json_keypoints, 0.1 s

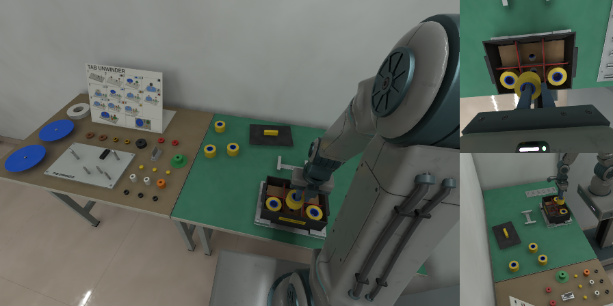R 365 -16 959, 1 0 -100, -6 -100 0, 19. Base. Camera 0 163 1570, 64 11 -76, 17 -99 0
{"arm": {"points": [364.6, -16.7, 1078.6, 366.7, 3.0, 958.7, 364.2, -35.8, 958.6]}, "base": [0.0, 0.0, 0.000]}

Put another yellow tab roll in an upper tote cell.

{"arm": {"points": [359.6, -23.0, 1070.9, 361.4, -4.0, 951.0, 359.1, -41.9, 950.9]}}
